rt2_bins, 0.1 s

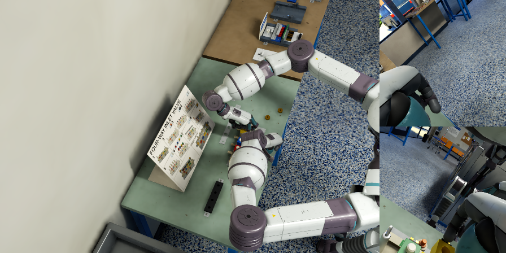R 652 -132 111, -18 -3 -98, -98 -3 18, 17, tips 24 32 133, 26 83 135, 9 56 78. L 492 -31 133, 0 -1 -100, 38 92 0, 25, tips 25 -27 133, 25 -90 136, 8 -55 93. Base. Camera 334 975 1772, 28 -50 -82, -91 -40 -7

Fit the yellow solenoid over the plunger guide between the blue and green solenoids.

0 128 128 126 128 128 128 250 128 128 128 128 128 128 128 128 128 128 128 128 128 128 128 200 128 128 128 128 128 128 128 128 128 128 128 128
